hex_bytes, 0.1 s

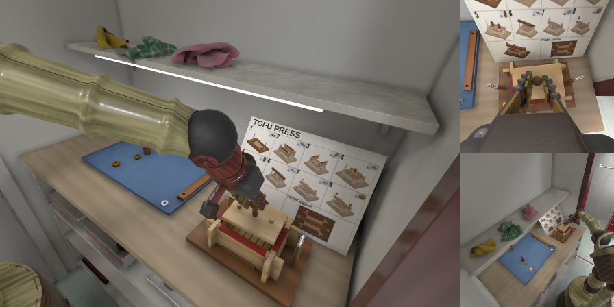R 84 376 393, 38 83 42, 80 -6 -60, 23. Base. Camera 554, 3 52 85, 100 -6 0

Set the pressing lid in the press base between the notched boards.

7D47F6854800800800FFD800800800
